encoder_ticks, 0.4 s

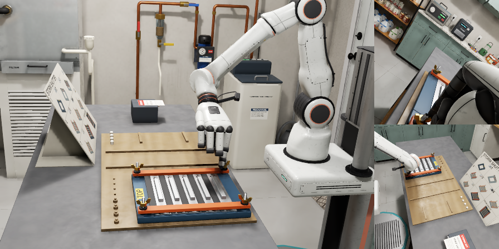R joints 5 6 128 35 80 -151, 438 160 76, 0 24 -97, 0 97 24, 0, tips 30 63 114, 24 70 178, 9 62 106, -14 57 94, -31 55 85. Torso joints 475. Base. Camera 796 1361 645, -19 -92 -34, -98 18 5
2102,2119,3499,2442,2954,327,0,30,63,114,24,70,178,9,62,106,-14,57,94,-31,55,85,475,0,0,2048

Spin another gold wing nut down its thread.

2150,2116,3505,2407,2986,290,0,30,63,114,24,68,177,9,62,105,-14,57,94,-31,55,85,475,0,0,2048
